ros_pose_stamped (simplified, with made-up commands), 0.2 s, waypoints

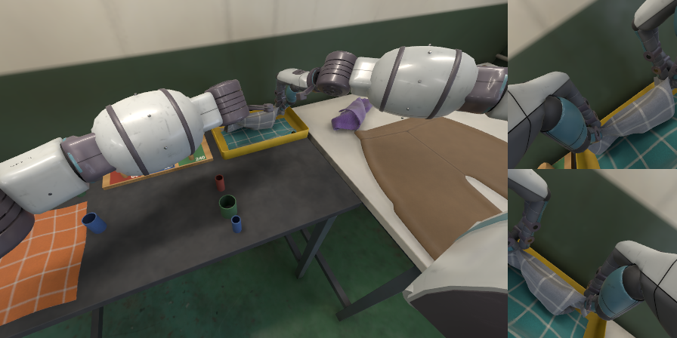R 753 -480 100, 33 0 -94, 94 0 33, 0, tips 21 46 153, 29 62 155, 6 60 153. L 787 -307 96, 34 -15 -93, -87 32 -37, 0, tips 24 -45 153, 29 -63 155, 7 -54 151. Head -32 49. Camera 219 -41 531, 56 -35 -75, -52 -85 0
right_pose: {position: {x: 0.7534, y: -0.4803, z: 0.1002}, orientation: {x: 0.696, y: 0.698, z: 0.118, w: 0.118}}
right_gripper: {position: 0.0000}
right_thumb: {thumb_x: 0.0211, thumb_y: 0.0462, thumb_z: 0.1531}
right_index: {index_x: 0.0286, index_y: 0.0617, index_z: 0.1545}
right_middle: {middle_x: 0.0063, middle_y: 0.0596, middle_z: 0.1528}
left_pose: {position: {x: 0.7871, y: -0.3069, z: 0.0965}, orientation: {x: -0.559, y: 0.807, z: -0.160, w: 0.101}}
left_gripper: {position: 0.0000}
left_thumb: {thumb_x: 0.0244, thumb_y: -0.0447, thumb_z: 0.1528}
left_index: {index_x: 0.0292, index_y: -0.0632, index_z: 0.1551}
left_middle: {middle_x: 0.0068, middle_y: -0.0543, middle_z: 0.1512}
head: {pan: -0.550, tilt: 0.849}

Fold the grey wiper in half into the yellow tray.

right_pose: {position: {x: 0.7409, y: -0.4783, z: 0.0906}, orientation: {x: 0.697, y: 0.699, z: 0.114, w: 0.115}}
right_thumb: {thumb_x: 0.0254, thumb_y: 0.0760, thumb_z: 0.1407}
right_index: {index_x: 0.0287, index_y: 0.0404, index_z: 0.1445}
right_middle: {middle_x: 0.0067, middle_y: 0.0539, middle_z: 0.1496}
left_pose: {position: {x: 0.7746, y: -0.3056, z: 0.0867}, orientation: {x: -0.560, y: 0.808, z: -0.156, w: 0.098}}
left_thumb: {thumb_x: 0.0254, thumb_y: -0.0736, thumb_z: 0.1408}
left_index: {index_x: 0.0279, index_y: -0.0411, index_z: 0.1450}
left_middle: {middle_x: 0.0073, middle_y: -0.0509, middle_z: 0.1488}
head: {pan: -0.545, tilt: 0.849}
